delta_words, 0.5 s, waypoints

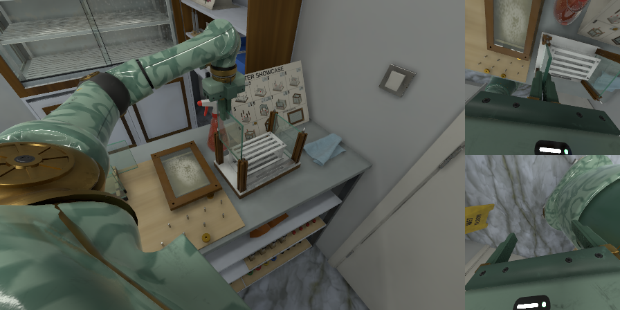R 158 876 -284, 1 100 1, -91 1 42, 110. L -23 368 543, 0 100 0, 85 0 53, 5. Base. Camera 1517, 0 71 71, 100 0 0

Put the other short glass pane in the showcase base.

L right 1 down 78 near 1 tipaway 0 close 5 B500500500
